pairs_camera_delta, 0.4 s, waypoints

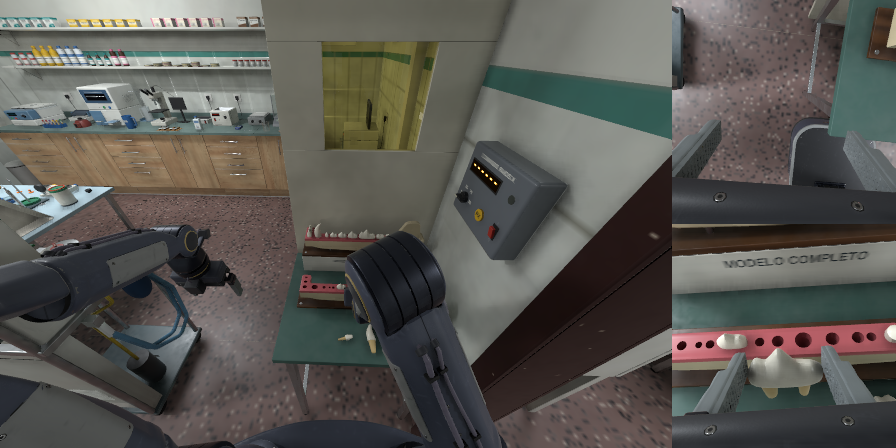R 80 227 764, 0 11 99, 100 0 0, 65. L -326 184 615, 0 67 75, 100 0 -1, 110. Base. Camera 789, 0 -78 -62

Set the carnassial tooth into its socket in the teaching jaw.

R: position x=+36 y=-29 z=+8 rotation rx=+15.8 ry=+0.3 rz=+0.0 grip=-4 | L: position x=+0 y=+0 z=+0 | base forward=+0 left=+0 turn_left=+0.0
